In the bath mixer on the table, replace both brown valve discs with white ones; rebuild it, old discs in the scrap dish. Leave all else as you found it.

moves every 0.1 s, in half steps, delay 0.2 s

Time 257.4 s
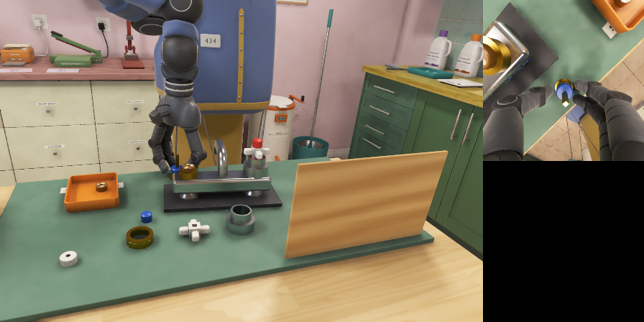C525 R470592434497600502417497556037t500470677i515529678m485529678e374461441

R503402503499500498500e479450535
R503404501e479454535
R501430502
R501456502500500500500
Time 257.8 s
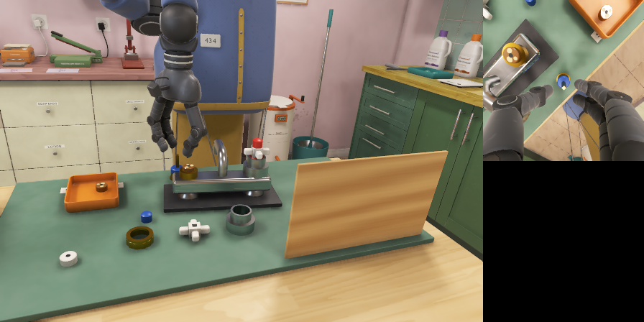C525 R470576434498600501417498556037t500470677i515529678m485529678e371452447

R503478501
hold
hold
hold
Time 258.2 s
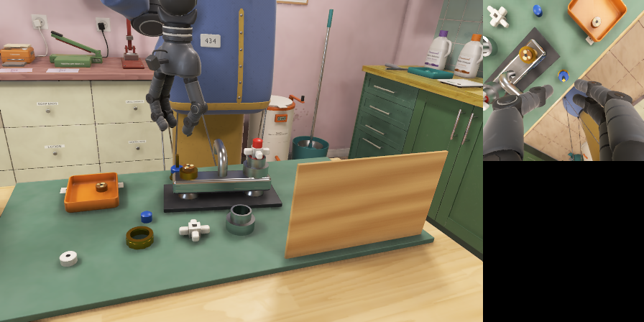C525 R470565434499600501417499556037t500470677i515529678m485529678e369447451

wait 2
Rt500491503i500509502m500509502
Rt500471506i500528505m500529505
Rt500455504i500542503m500542503
Rt500454498i500550497m500549497
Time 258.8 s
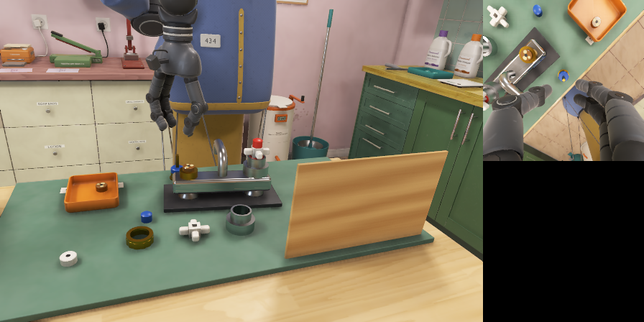C525 R470565434499600501417498556048t500464679i515534680m485534680e369447451

Rt500467494m500534495
Rt500482495m500519496
Rt500492497i500506498
Rm500502499
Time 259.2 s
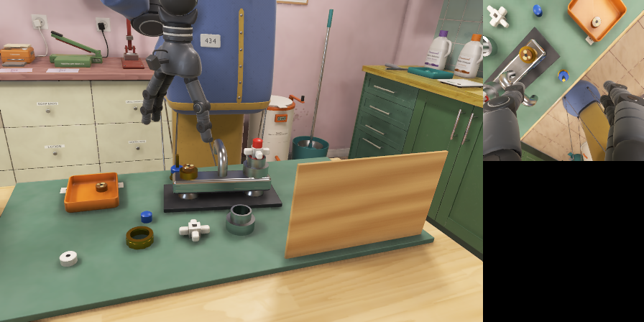C525 R470565434499600501417498556152t500410678i515588679m485588679e369447451

R501496502t500504500i500497500m500496500
R503492497t500512500i500489500m500488500
R508488486t500512500i500489500m500489500
R516494469t500510499i500490499m500490499
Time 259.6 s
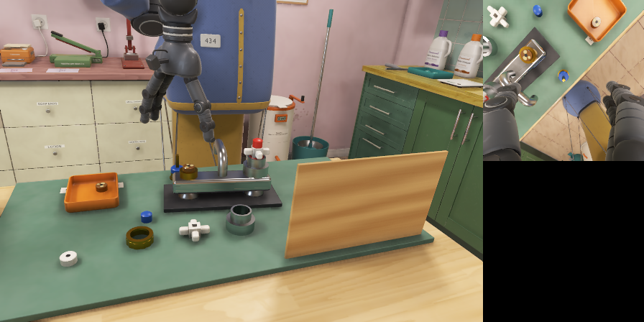C525 R470565434499600501417498556148t500414677i515584679m485584679e369447451

R524506449t500507499i500490499m500490499e527506482
R530520431t500506500i500489500m500489500e544510473
R534526424t500506500i500489500m500488500
R530532431498500501500t500506500i500488500m500488500
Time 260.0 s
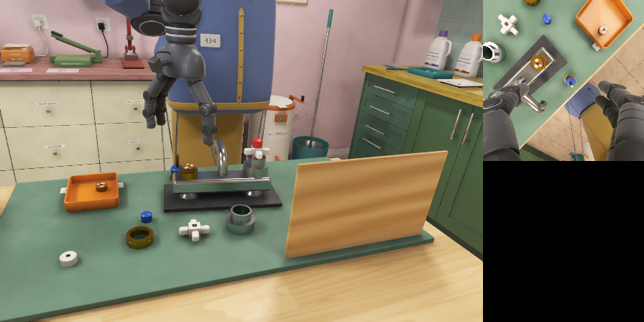C525 R473566425499600502417498556124t500425677i515572678m485572678e373447449

R524536444t500507500i500489500m500488500
R517530464498500501500t500508500i500488500m500488500
R508520482t500509500i500488500m500488500
R505508496t500509500i500488496m500488495
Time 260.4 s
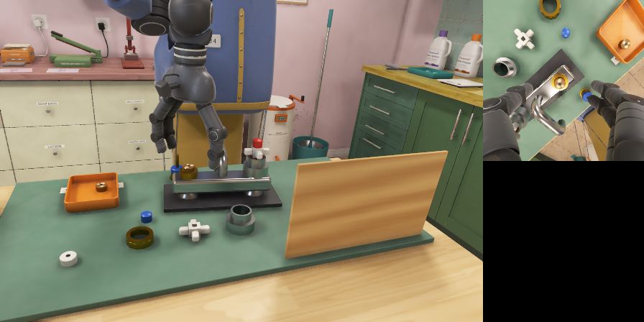C525 R479574411498600502417497556099t500434677i515556678m485555678e384452442

Rt500509500i500488490m500488489
Rt500509500i500487483m500487483
Rt500509499i500489486m500489487
Rt500511492i500490492m500490493
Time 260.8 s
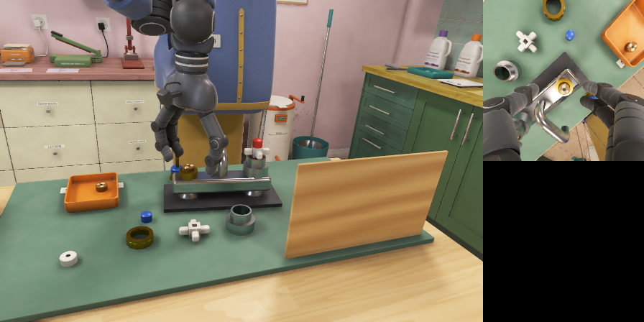C525 R480575410498600502417497556073t500444677i515541671m485540670e385453441

Rt500512487i500490498m500490498
Rt500513484i500495500m500495500
Rt500512489i500495500m500495500
Rt500509495i500496500m500497500
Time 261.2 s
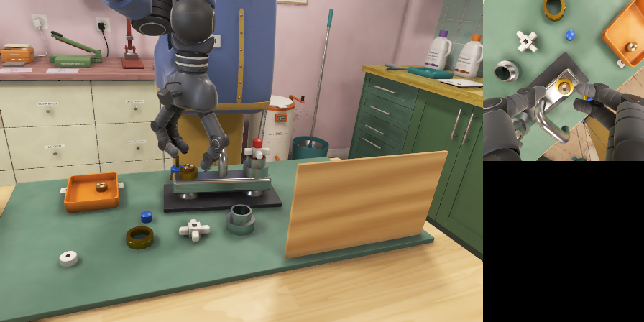C525 R480575410498600501417497556042t500462664i515527660m485526660e384453441

Rt500506499
Rt500505500
Rt500506500
Rt500504499
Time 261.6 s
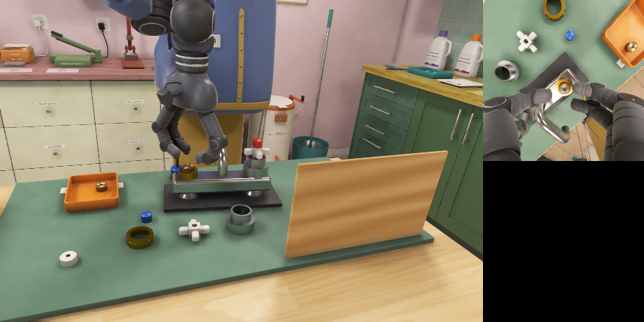C525 R480575410498600501417497556030t500471659i515523660m485523660e384453441

Rt500502500
Ri500498500m500498500
Rt500499500i500499500m500500501
Rt500501500i500501500m500500501
Ri500501500m500501500
Rt500501500
R501504502
R501514504
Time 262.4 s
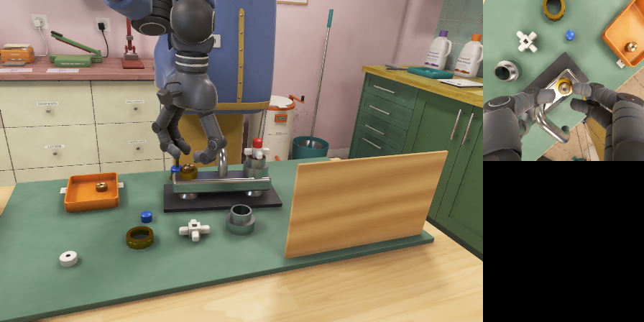C525 R480575410498600501417497556024t500476658i515523660m485523660e384453441

R501522504
R503522501e504512492
R501520502
R501514504
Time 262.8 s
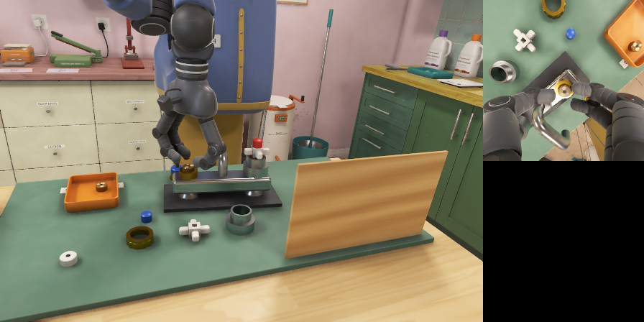C525 R480579410498600502417497556024t500476658i515523660m485523660e385455440

R501508504
hold
hold
hold
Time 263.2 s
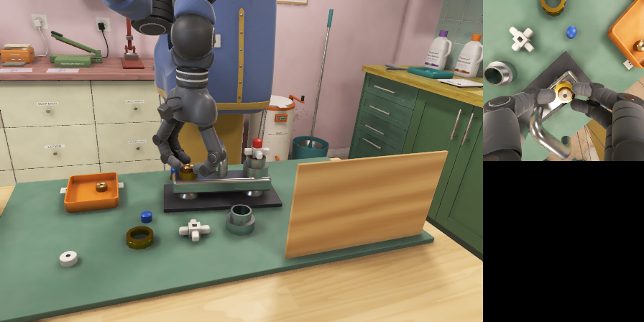C525 R480582410498600501417497556024t500476658i515523660m485523660e385456439

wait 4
R503498503t500504501i500496500m500496500
Ri500495500m500495500
Rt500504500i500495500m500495500
Rt500503500i500495500m500495500
Rt500503500i500499500m500495500
Rt500498500m500499500
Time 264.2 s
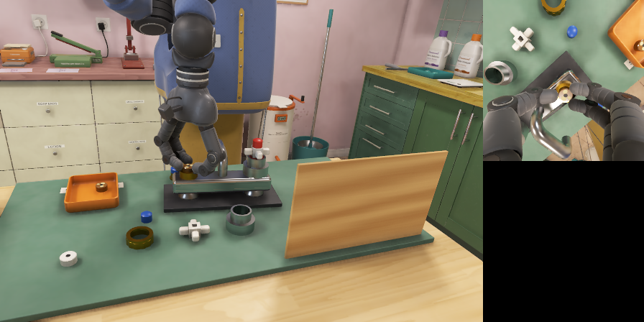C525 R480582410498600501417497556015t500481659i515518660m485518660e386456439

Rt500502498i500496498m500497498
Rt500507495i500492496m500493496
Rt500510494i500490495m500490495
hold
R503496501501500502500t500510495i500489495m500489495
hold
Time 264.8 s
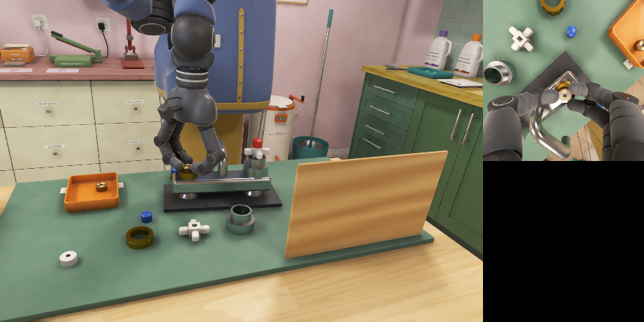C525 R480582410498600502417497556013t500482658i515517660m485517660e386456439

hold
R503496501501500502500
R503494501
R503494501501500504500
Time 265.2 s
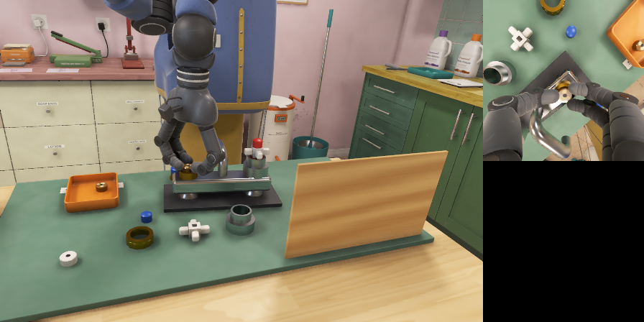C525 R480582410497600502417496556013t500482658i515517660m485517660e386456439

R503492501
R503492501501500504500
R503492501
R503490501501500502500
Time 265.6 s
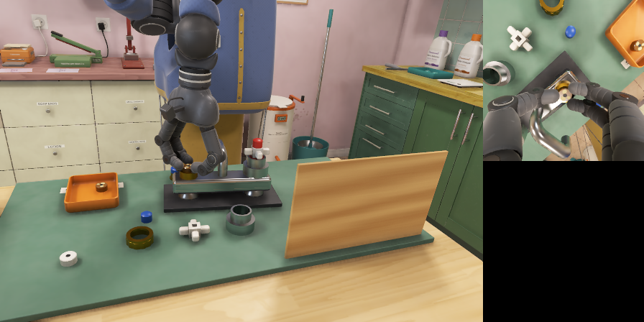C525 R480582410495600503417494556012t500482658i515517661m485517661e388455439

R503490501501500502500
R503490501501500502500
R503490501501500502500
R503490501501500502500
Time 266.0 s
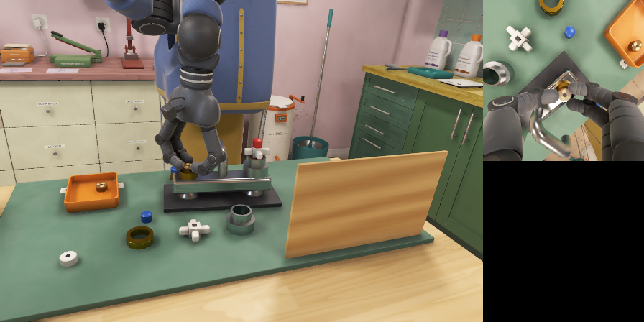C525 R480582410493600505417492555012t500482658i515516661m485516661e390455438

R503488501501500502500
R503480501
R501474502
R489474504
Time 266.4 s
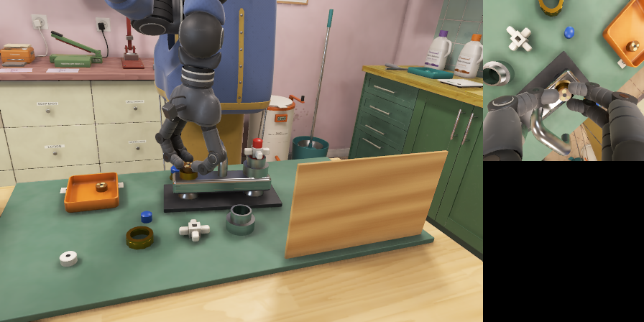C525 R480580410492600505417491555012t500482658i515516661m485516661e391454438

R474478503500504500500
R447486500501516502500e450502516
R423498500503526501500e435510520
R409508501503532501500e423520522
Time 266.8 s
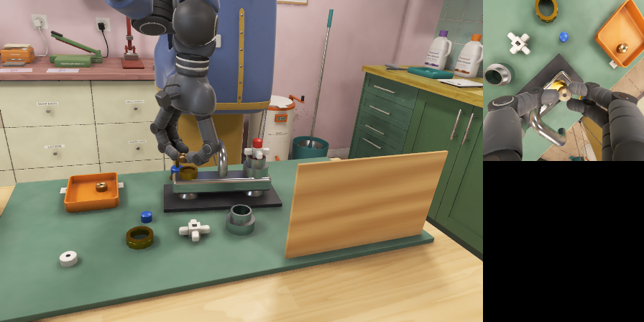C525 R474576410492600506420490559012t500482658i515517661m485516661e385452441

R403516501501536504500e419528523
R403520501501538504500e420534525
R404522501503538503500e419536528
R404522501503538503500e421536529
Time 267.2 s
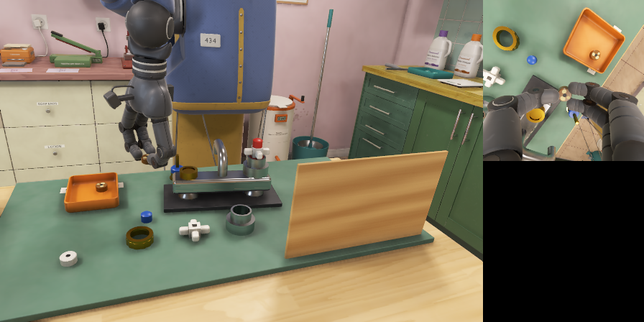C525 R456578409493599509435489575012t500482658i515517661m485516661e372455445

R404524501501538504500e422534533
R413522502501532502500
R424520502501526502500
R445514501501516502500
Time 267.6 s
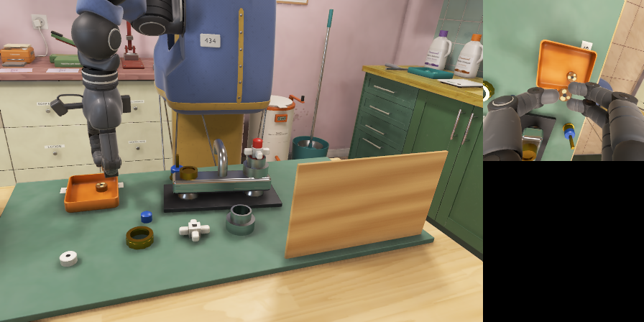C525 R436584409495599512459487590012t500482658i515516661m485516661e355462452

R467508502
R485502501501502502500
hold
hold
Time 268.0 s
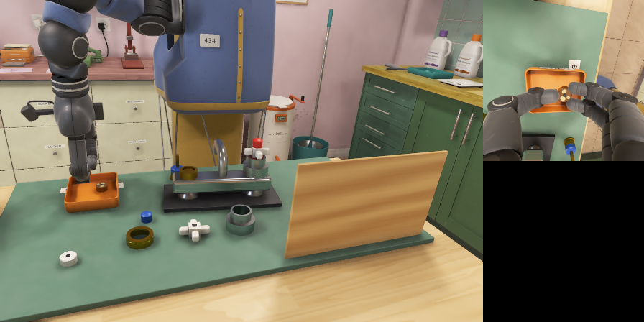C525 R425587409496599514468486594012t500482658i515516661m485516661e345467457

hold
hold
R503506503498500501500
R503518503
R501528504e502512493
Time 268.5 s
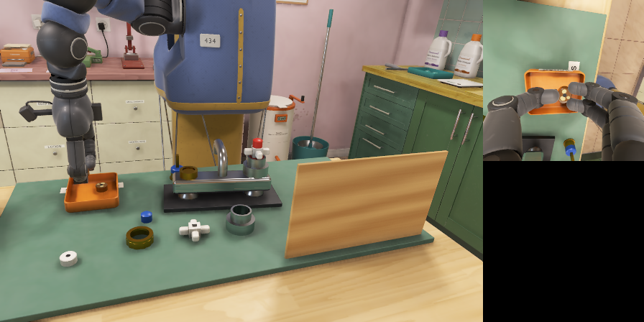C525 R425587409495599514468486594012t500482658i515516661m485516661e345468457

R501532502
R503526501
R503516503
R501506504
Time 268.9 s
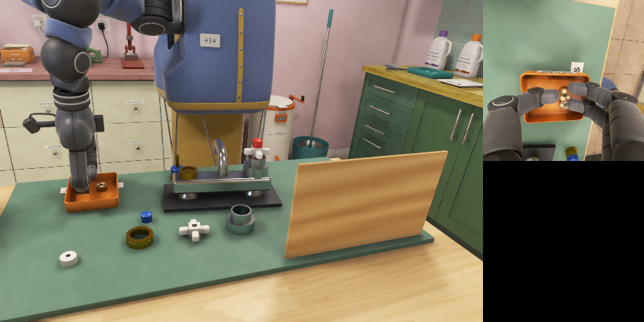C525 R425594409495599513468486594012t500482658i515516661m485516661e346469456

hold
hold
hold
Rt500505498i500494497m500495497
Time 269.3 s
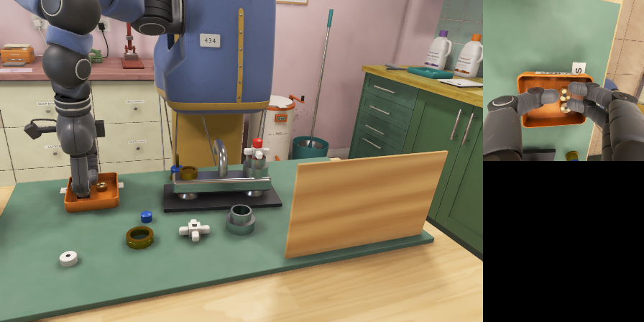C525 R425596409495599513468486594012t500482658i515516661m485516661e346471455

Rt500501500i500499500m500499500
Rt500498500i500502500m500502500
Rt500497500i500503500m500503500
Rt500496500i500504500m500504500
Rt500498500
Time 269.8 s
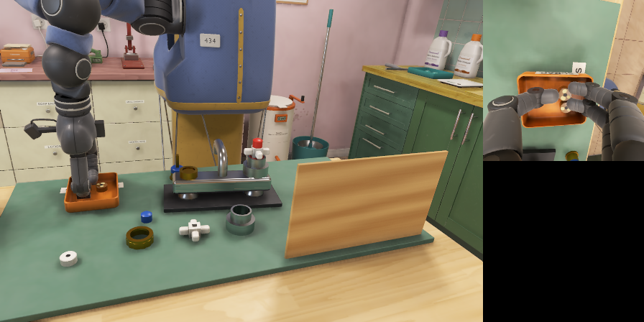C525 R425596409495599513468486594013t500481658i515517661m485517661e346471455

Ri500501499
Rm500500499
R501490502
R501480502
R504470499t500495500i500505500m500505500
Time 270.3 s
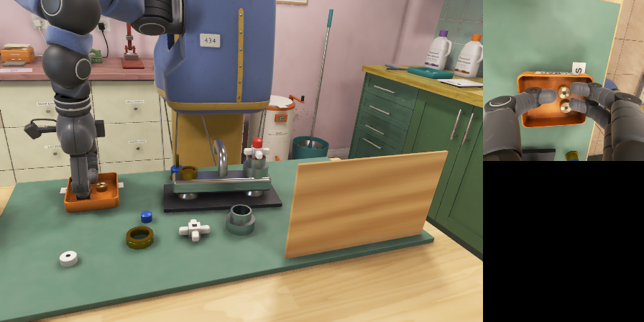C525 R425596409495599513468486594020t500478658i515520660m485520660e346471455

R505464492500498500500
R509466473500492500500
R518476449500484500500t500499500e540480477
R525488427500474500500e563480462
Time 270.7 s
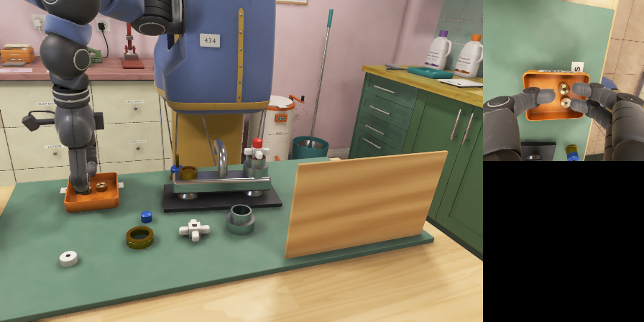C525 R425590407495599513467486593028t500474658i515524660m485524660e347468455

R528494413500466500500e575486456
R527500405500460500500e579492454
R527504405498460501500e583498453
R527508405498460501500e585502454
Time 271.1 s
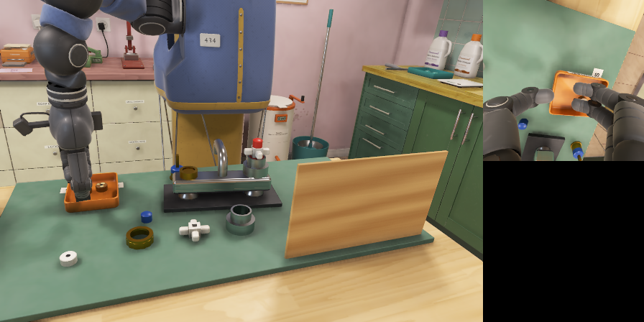C525 R430588391493599513449485585029t500473658i515525660m485525660e362464447

R530510406498460501500e588506455
R528510409496462501500e584508461
R525510416496468499500e578514463
R519506436497478499500
